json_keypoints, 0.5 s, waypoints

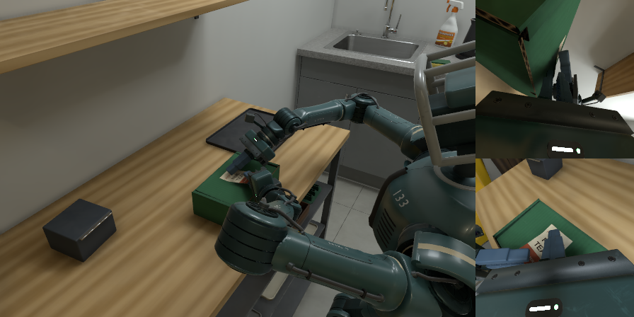R 552 -45 975, 51 65 -56, 79 -62 -1, 0. L 490 -30 978, 73 -65 -22, 27 -2 96, 9. Base. Camera 160 676 1558, 38 -74 -55, -89 -46 0
{"right": {"points": [491.2, -123.6, 1042.3, 544.2, -38.8, 975.1, 559.9, -51.2, 974.9]}, "left": {"points": [402.0, 47.3, 1004.1, 493.7, -30.6, 991.6, 485.7, -30.0, 963.5]}, "base": [0.0, 0.0, 0.000]}

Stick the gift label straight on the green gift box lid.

{"right": {"points": [486.7, -123.4, 1039.8, 538.9, -39.0, 971.5, 555.1, -51.8, 971.2]}, "left": {"points": [383.3, 87.0, 1036.5, 470.7, -0.6, 1039.2, 454.2, 2.4, 980.5]}, "base": [-0.1, 0.0, 0.000]}
